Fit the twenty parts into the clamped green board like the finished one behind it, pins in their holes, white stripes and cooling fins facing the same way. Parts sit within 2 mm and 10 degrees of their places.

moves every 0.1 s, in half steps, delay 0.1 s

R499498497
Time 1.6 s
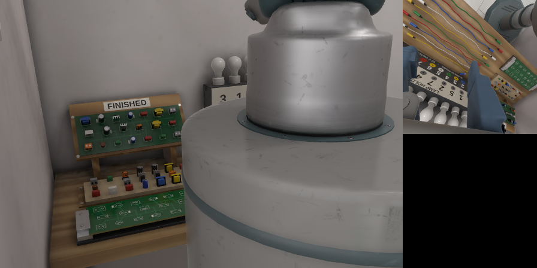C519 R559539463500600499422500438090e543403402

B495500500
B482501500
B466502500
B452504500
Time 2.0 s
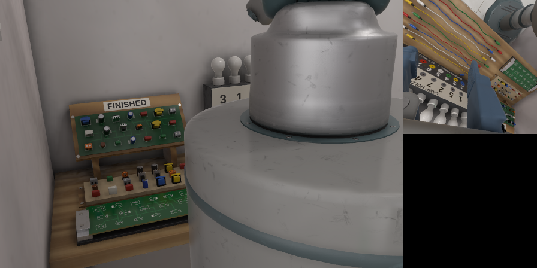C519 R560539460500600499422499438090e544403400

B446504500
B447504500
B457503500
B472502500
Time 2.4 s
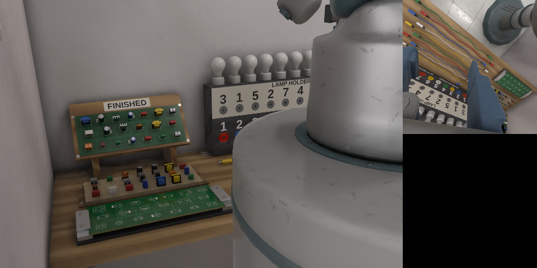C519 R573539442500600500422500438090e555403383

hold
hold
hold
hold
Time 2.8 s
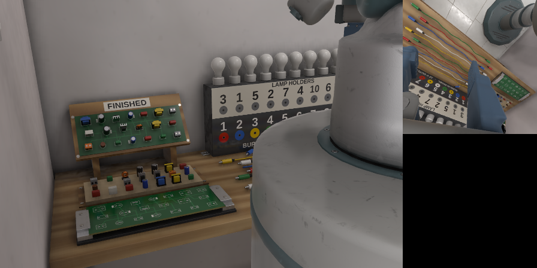C519 R575539439500600499422500438090e559403378

hold
hold
hold
hold
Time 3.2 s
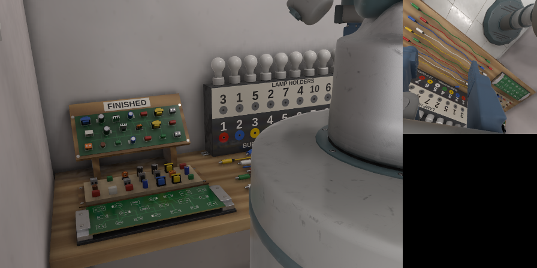C519 R575539438500600499422500438090e559403378

hold
hold
hold
R499494495
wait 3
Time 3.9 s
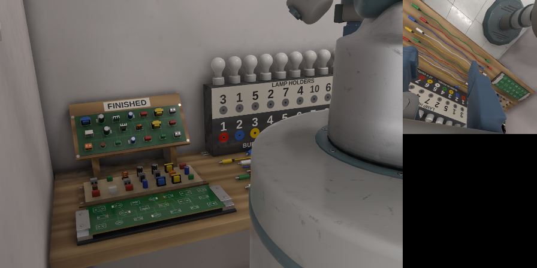C519 R575538438500600499422500438090e559403378

R491486499
R480472502500502500500
R460454505500504500500
R442446508500506500460
R417444514500508500460
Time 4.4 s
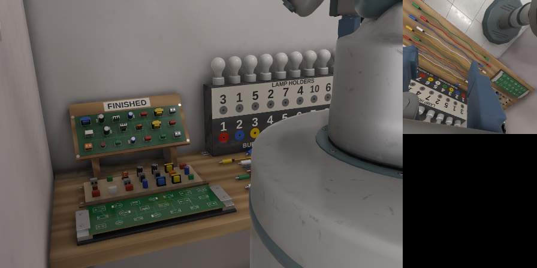C519 R571534439500600499421500439090e557401375

R401454519500510500460
R385472523502512501500
R375488524502514501460
R369498525501514503466
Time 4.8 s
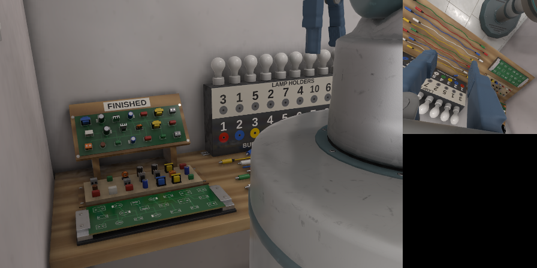C519 R553525443501600499417501444052e548399372

R369500525501514503500
R369500525501514503500
R368500524502514501500
R368500524502512501500
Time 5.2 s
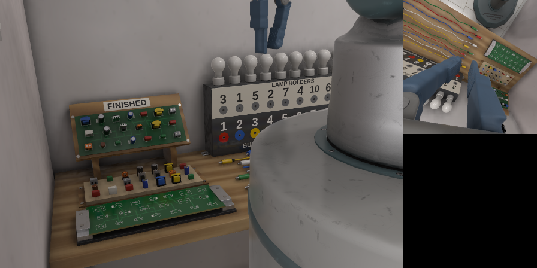C519 R527525449501600500412501453018e538401376

R370500524501512503500
R377500523501512503500
R387500522501512503500
R407500517501510503500
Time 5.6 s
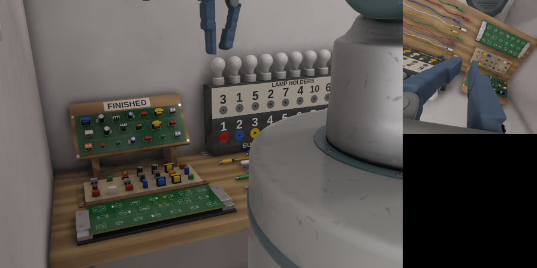C519 R501525454501600500408501461018e527406381

R427498513501508503500
R454498508
R470498503502502501500
R486498501
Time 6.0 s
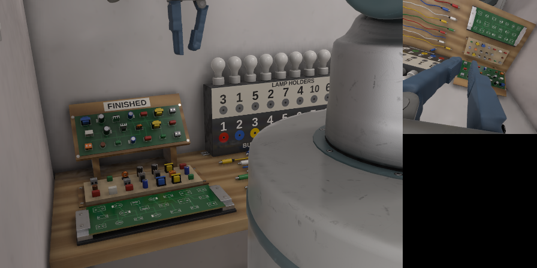C519 R486525458501600500406501466018e519410385

hold
hold
hold
hold
hold
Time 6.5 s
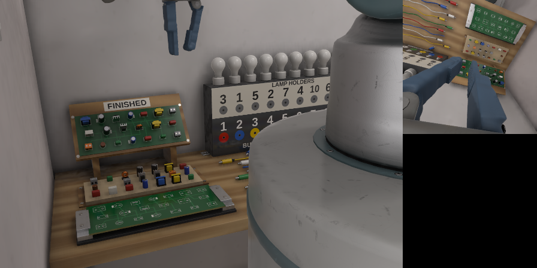C519 R484525458501600500406501467018e519411385

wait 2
R501500498
R501506498e497514505
R502516497e497522505
R500526496e498534503
R499534497e498542503
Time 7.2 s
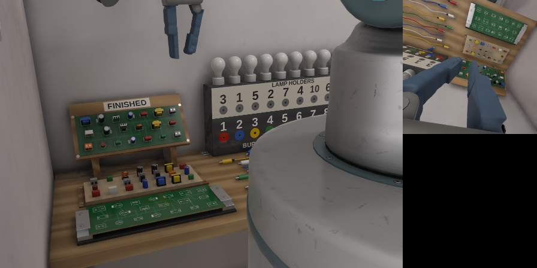C519 R484528458501600500406501467018e519412385

R499542497e497550505
R501550498e496552507
R502556497e495554509
R502550497e496552507
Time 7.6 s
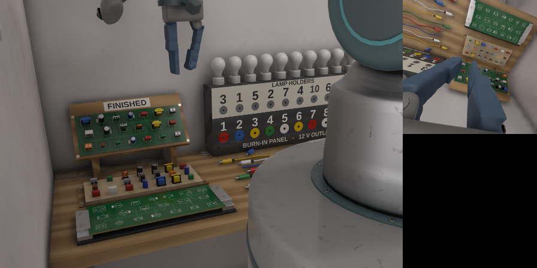C519 R484538458501600500406501467018e518421385

R499544497e497550505
R499540497e498548503
R499542497e497550505
R501544498e497550505
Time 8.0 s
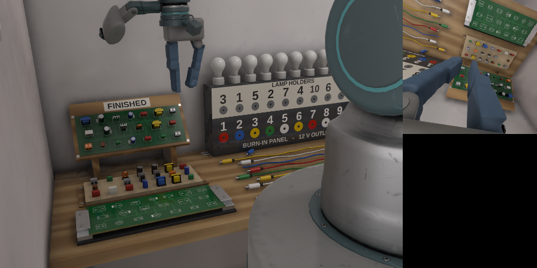C519 R484547458501600500406501467018e518430386

R501542498e497550505
R501544498e497550505
R499540497e498548503
R499540497e498548503
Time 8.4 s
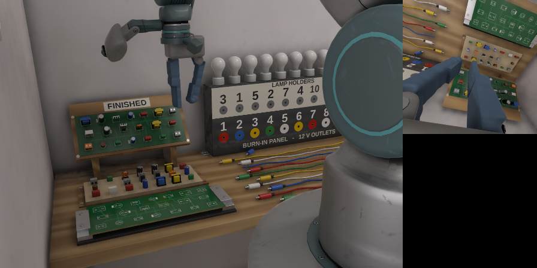C519 R484557458501600500406501467018e518439386

R499540497e498548503
R502540497e498548503
R501542498e498548503
R501540498e498548503
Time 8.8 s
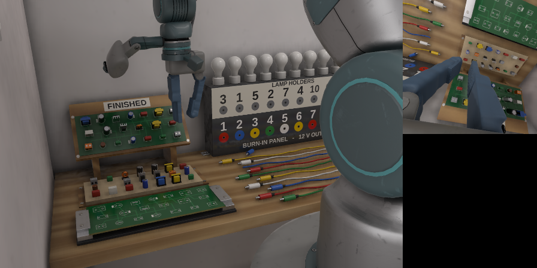C519 R484565458501600500406501467018e518448386

R499542497e497550505
R499544497e497550505
R499544497e497550505
R501544498e497550505
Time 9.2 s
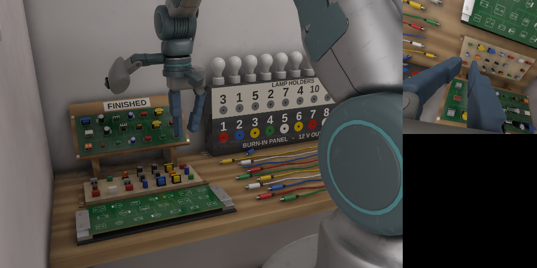C519 R484574458501600500406501467018e518457386

R501542498e498548503
R502540497e498548503
R499540497e498548503
R499540497e498548503
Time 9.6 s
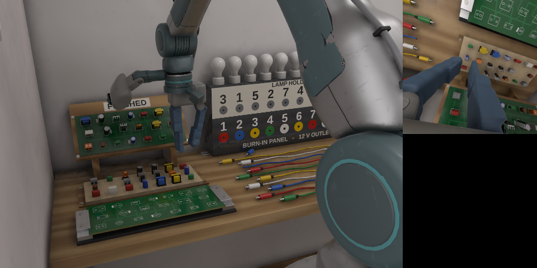C519 R484583458501600500406501467018e518466386

R499536497e499546502
R501528498e500542500
R501518498e500532500
R501508498
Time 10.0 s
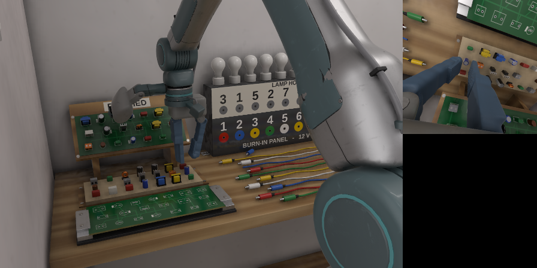C519 R484590458501600500406501467018e518475385

hold
hold
hold
hold
hold
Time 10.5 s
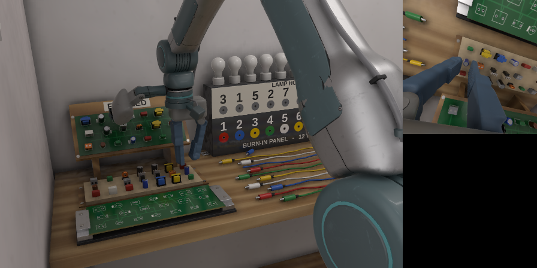C519 R484591458501600500406501467018e519476385

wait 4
R500508500498502499500
R502518501
R502524501
R501520498
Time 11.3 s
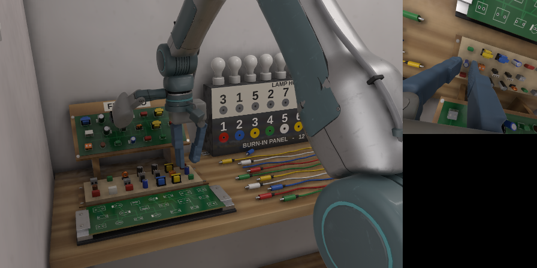C519 R484594459501600499405501468018e518477386

R501518498
R501516498
R501514498
R501508498
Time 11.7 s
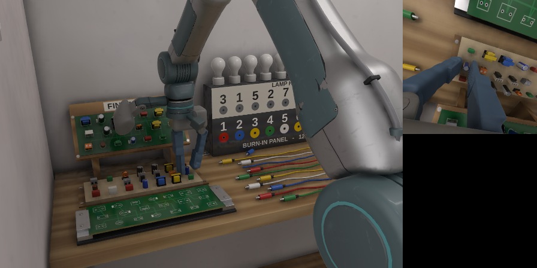C519 R484598459501600499405501468018e517479388

R501504498
R501502498
hold
hold
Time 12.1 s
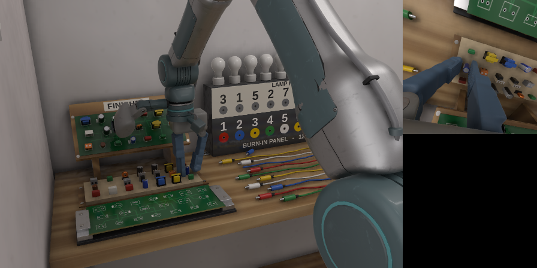C519 R485599459501600499405501468018e517480389

R501498498500500500490
hold
hold
hold
hold
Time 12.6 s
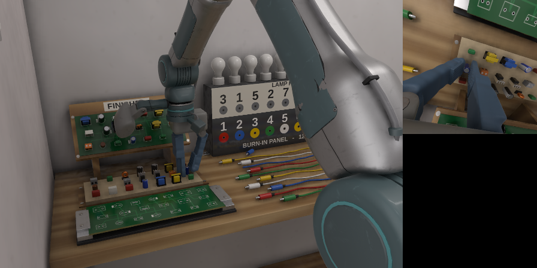C519 R485599459501600499405501468012e517480389

R499498497500500500495
hold
hold
R499488497
R499476495
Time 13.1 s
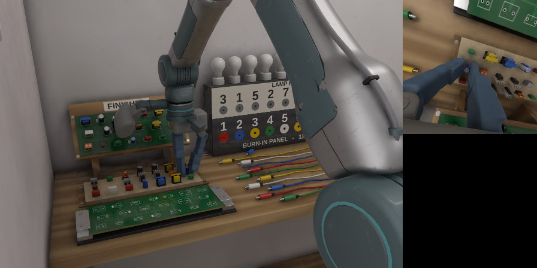C519 R485599459501600499405501468012e517480389

R491462481
R483460462
R470468436500502500500
R460482418
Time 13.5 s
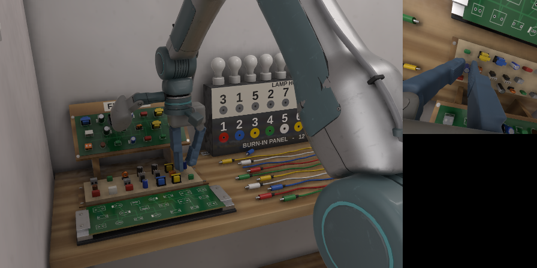C519 R483593455501600499405501468012e518476384

R454492408
R452498407
R456506409
R459514416
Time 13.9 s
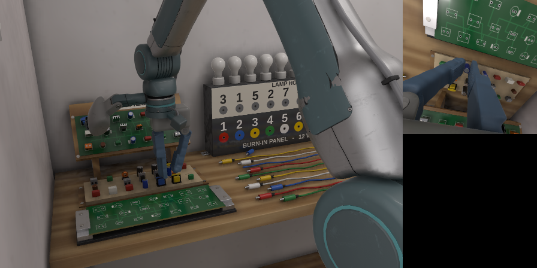C519 R474591439501600500405501469012e515471374

R468518435
R480516458497502501500
R492510479
hold
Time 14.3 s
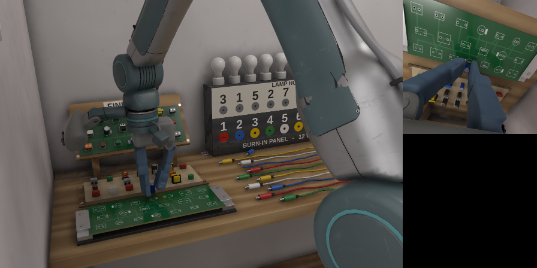C519 R467595426501600499405501469012e512469369

hold
hold
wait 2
R502498501
hold
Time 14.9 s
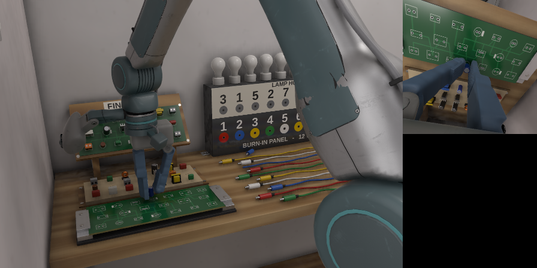C519 R467595425501600499405501469012e512469369

R502498501
hold
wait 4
R504500498
R504502498503500499500
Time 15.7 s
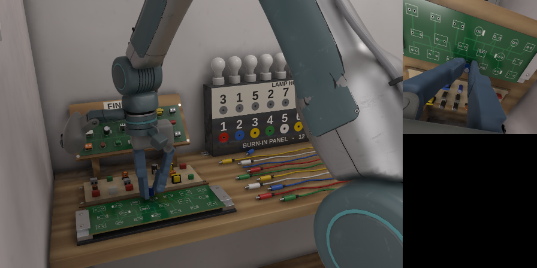C519 R467596425501600499405501469012e512469370

R504506498
R501508498
hold
hold
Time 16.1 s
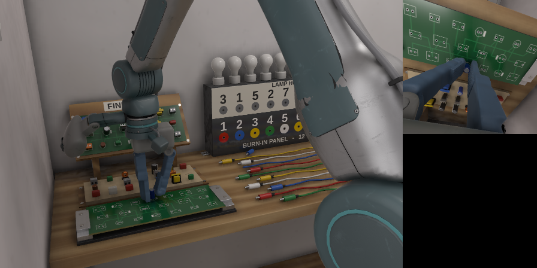C519 R467597425502600500405501469012e511470370

hold
R501498498500500500510
R501500498500500500505
hold
hold
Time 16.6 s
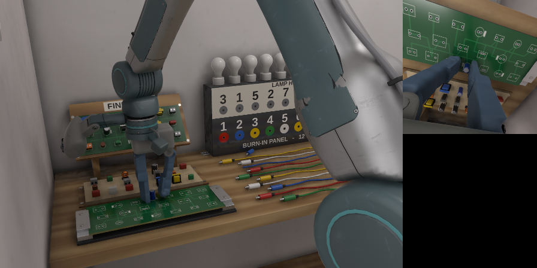C519 R467598425502600500405501469022e511470370

hold
hold
R500494500
R498488499
R499478497
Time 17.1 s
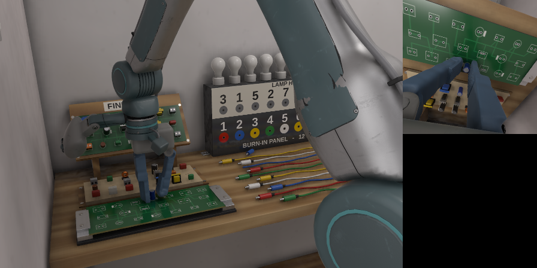C519 R467597425502600500405501469017e511470370

R501474498
R501472505
R500478516500498500504
R499484546
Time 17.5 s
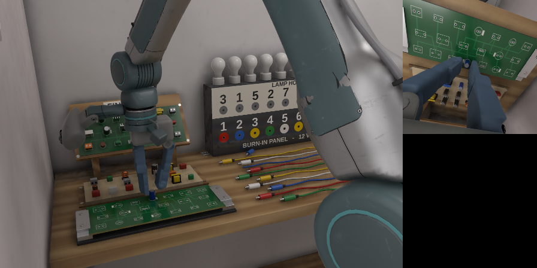C519 R467593426502600500405501469017e513469368

R497492580
R497500605
R496504609499498502500
R498506591
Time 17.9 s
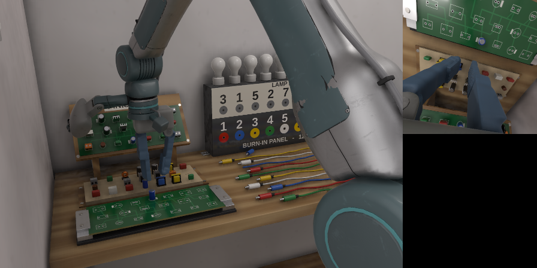C519 R466592442502600499405501468021e511473376

R500506567
R500504535
hold
hold
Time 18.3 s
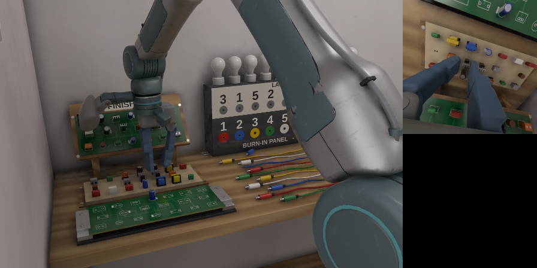C519 R466593454501600498405500468021e509480385

hold
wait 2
R499498497
hold
hold
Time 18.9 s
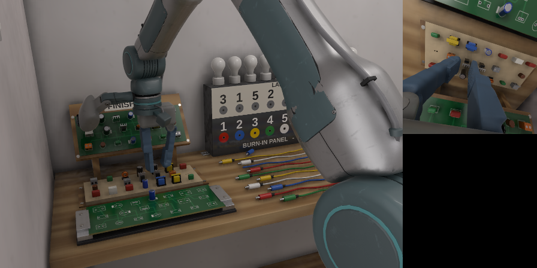C519 R466593454501600499405501468021e509480385

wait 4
R502508497
R502518497
R502522497
R501518498
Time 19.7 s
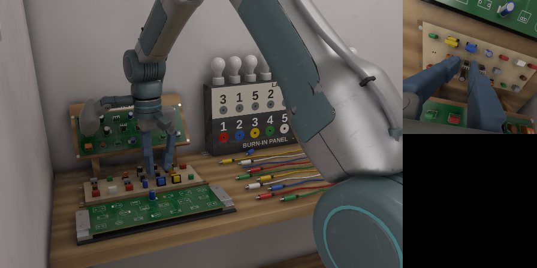C519 R466596453501600499405501468021e509481386

R501510498
hold
R500498500
R501498498502500501488
hold
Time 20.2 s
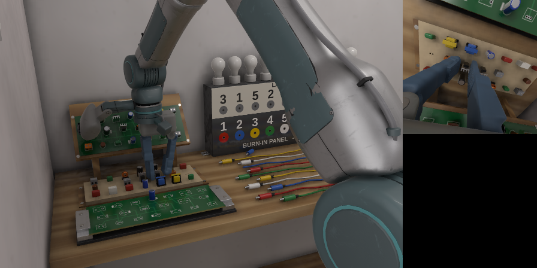C519 R466598453501600499405501468021e509482387

hold
hold
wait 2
R501492498500498500500
R501486498500494500500
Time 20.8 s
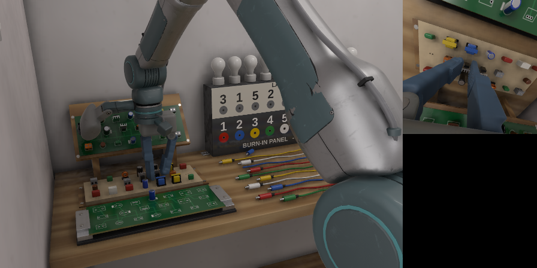C519 R466598453501600500405500468015e509481386

R500476493500484500500
R500472488500474500500
R498470483500458500500
R499472478500442500500
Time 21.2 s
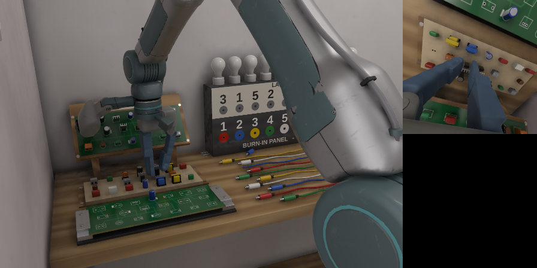C519 R466595452501600500409500458015e509480385

R497480470500424500500
R497488466498410499500
R497494461499398497500
R497496461500392500500
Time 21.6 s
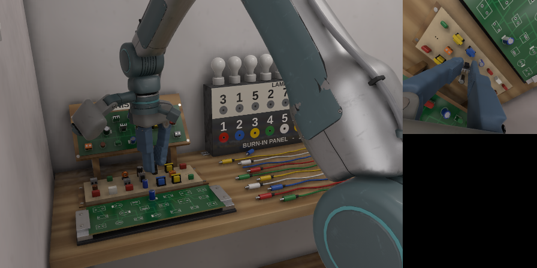C519 R466591447500600500440500420015e510476380

R496496459500390500500
R496496459500388500500
R496498459498388499500
R496498459498388499500
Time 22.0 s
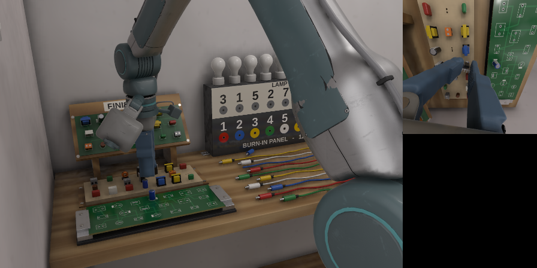C519 R465591440500600501512501401015e511473375

R495498460498388499500
R495498460500388500500
R498498460500390500500
R497498461500392500500
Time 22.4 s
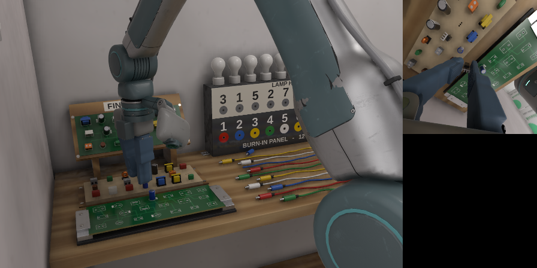C519 R464591432500600500578500438015e511471371

R498500464501402498500
R498506468501414498500
R499512474500430500500
R499516481500444500500
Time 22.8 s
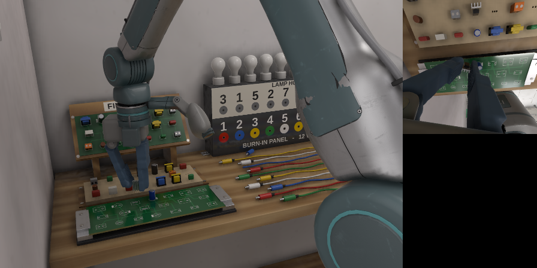C519 R463591425501600500600499502015e511469368

R501514487500462500500
R501510491500478500500
R501504494502490501500
hold
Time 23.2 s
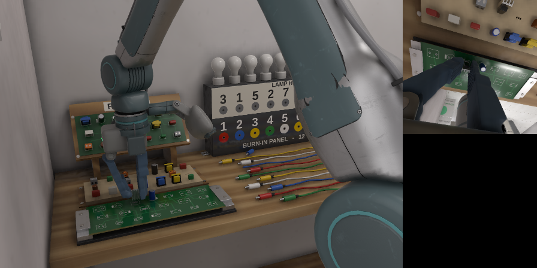C519 R463595422501600500595499531015e511469367

hold
hold
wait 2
R502496501500498500500
hold
